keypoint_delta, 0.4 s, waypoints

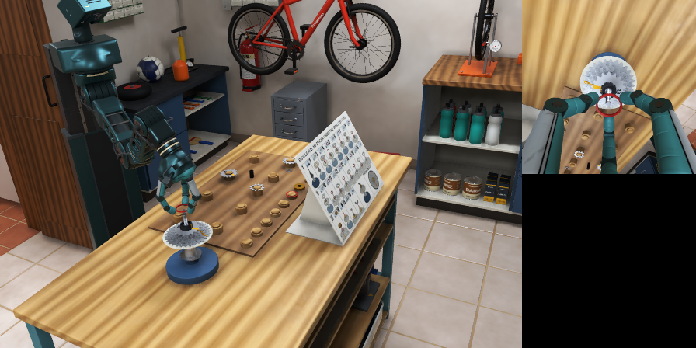R -253 642 1125, 0 100 0, -83 0 56, 37, tips 0 -26 152, 24 14 152, -23 13 152. Base. Camera 849, -3 45 89, 100 7 0

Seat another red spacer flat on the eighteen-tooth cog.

R501541501492500504506500494t500504499i497497499m503496499 B500500500
